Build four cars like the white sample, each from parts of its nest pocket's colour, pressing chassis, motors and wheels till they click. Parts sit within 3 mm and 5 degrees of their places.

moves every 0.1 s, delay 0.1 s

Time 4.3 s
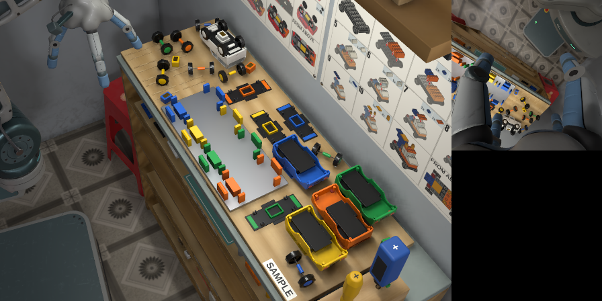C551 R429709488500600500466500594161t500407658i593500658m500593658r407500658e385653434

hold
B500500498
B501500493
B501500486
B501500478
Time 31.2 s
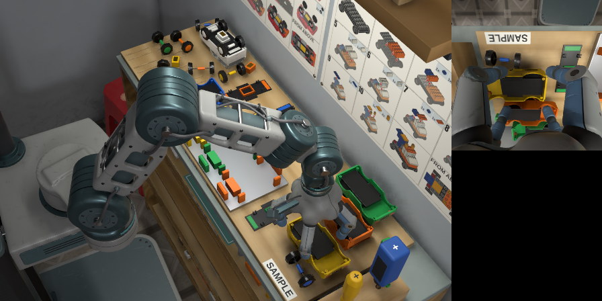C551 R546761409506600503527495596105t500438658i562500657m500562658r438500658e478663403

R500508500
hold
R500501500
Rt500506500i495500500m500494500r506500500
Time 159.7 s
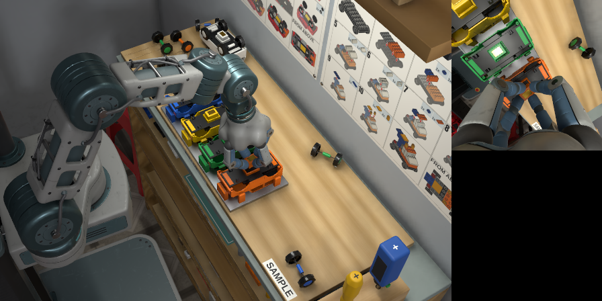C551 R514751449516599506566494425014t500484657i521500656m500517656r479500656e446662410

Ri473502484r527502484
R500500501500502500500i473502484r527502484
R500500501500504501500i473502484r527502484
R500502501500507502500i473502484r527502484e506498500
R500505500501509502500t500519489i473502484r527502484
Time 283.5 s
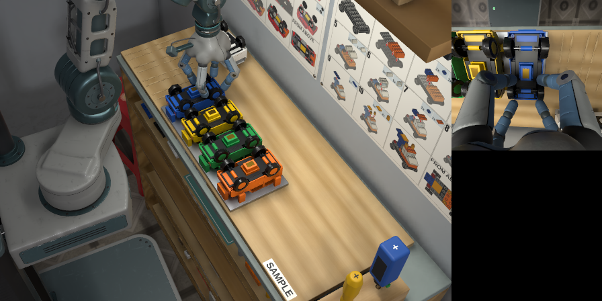C551 R490757515500600495527505596059t500461658i540500657m500539658r461500657e439654484

R491468495t500482500i517500500m500518500r482500500
R484462491t500481500i519500500m500520500r481500500
R475460486e462497482
R467460482
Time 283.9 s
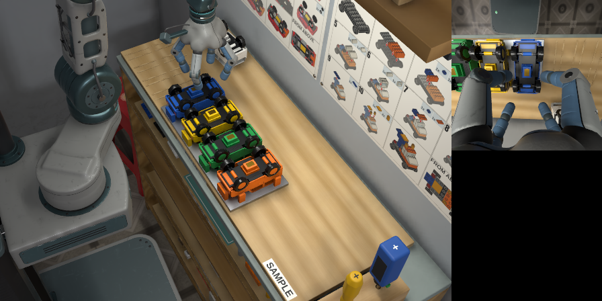C551 R486744513501600495527504596087t500446658i552500658m500552658r448500658e430652478

R463460480r497500500
R465461480m500501500
R471466483
R478472488
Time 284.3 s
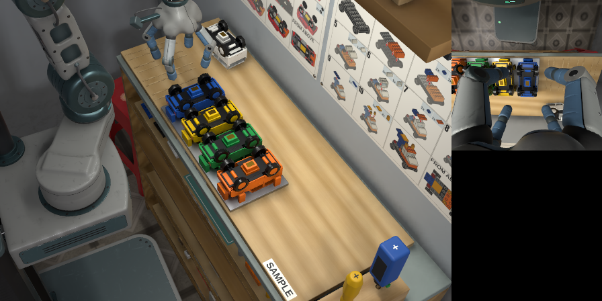C551 R472727505501600496526504596100t500441658i559500658m500559658r441500658e412653468

R487484493
R495497497
R499504500
R500505500
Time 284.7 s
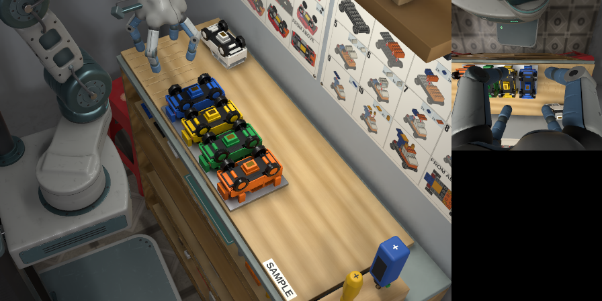C551 R465720501501600496526504596100t500441658i559500657m500559658r441500658e406655464

R500503500
hold
hold
hold
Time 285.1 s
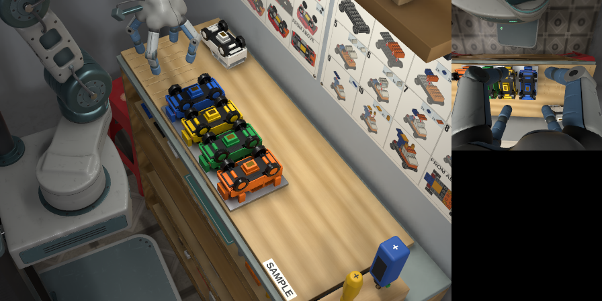C551 R465721502500600495527505596100t500441658i559500657m500559658r441500658e406654464

R500500500
hold
hold
hold
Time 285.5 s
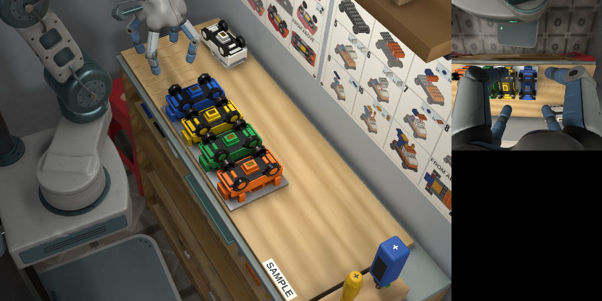C551 R465721502500600495527505596100t500441658i559500657m500559658r441500658e406654464

hold
hold
hold
hold
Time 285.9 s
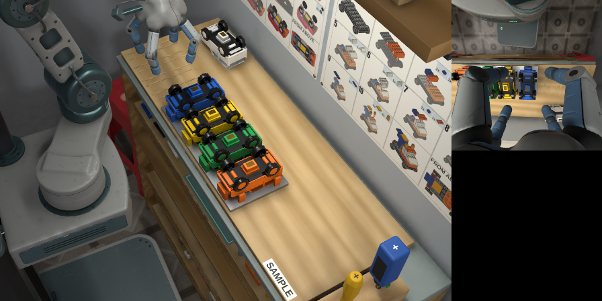C551 R465721502500600495527505596100t500441658i559500657m500559658r441500658e406654464

done
